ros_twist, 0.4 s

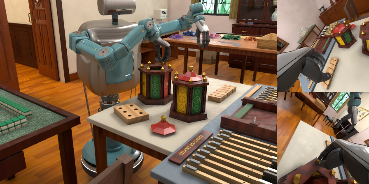R 409 125 213, 0 1 -100, 26 97 1, 3, tips 14 38 125, 21 55 125, 5 56 126. L 483 358 282, 0 0 -100, -97 26 0, 32, tips 15 -23 124, 24 -71 125, 7 -71 125. Base. Camera 1496 -814 544, -77 54 -34, 58 81 -1

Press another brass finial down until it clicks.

right_twist: {linear: {x: 0.002, y: -0.003, z: -0.035}, angular: {x: 0.00, y: 0.00, z: 0.00}}
right_gripper: {position: 0.002}
right_thumb: {thumb_x: 0.003, thumb_y: 0.004, thumb_z: -0.005}
right_index: {index_x: 0.000, index_y: 0.000, index_z: 0.000}
right_middle: {middle_x: -0.002, middle_y: 0.000, middle_z: -0.003}
left_twist: {linear: {x: 0.000, y: 0.000, z: 0.000}, angular: {x: 0.00, y: 0.00, z: 0.00}}
left_gripper: {position: 0.032}
left_thumb: {thumb_x: 0.000, thumb_y: 0.000, thumb_z: 0.000}
left_index: {index_x: 0.000, index_y: 0.000, index_z: 0.000}
left_middle: {middle_x: 0.000, middle_y: 0.000, middle_z: 0.000}
cmd_vel: {linear: {x: 0.000, y: 0.000}, angular: {z: 0.000}}
